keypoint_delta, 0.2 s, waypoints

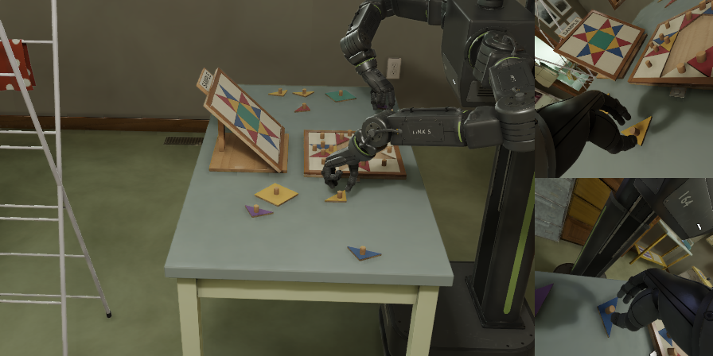R 336 752 1801, 0 100 0, 73 0 -68, 24, tips 12 21 105, 20 58 105, 5 57 105, -8 34 55, -18 33 50. L 174 758 1348, 0 100 0, 83 0 -56, 25, tips 12 -21 104, 20 -58 105, 5 -58 105, -8 -33 55, -17 -33 50. Base. Camera 797, 0 48 88, 100 0 0

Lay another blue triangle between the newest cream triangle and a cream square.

R502506502495499503503499498t500500500i500499500m500500500r500500500l500500500 L500500500504500497497500502t500500500i500500500m500500500r500500499l500500500 B500500500
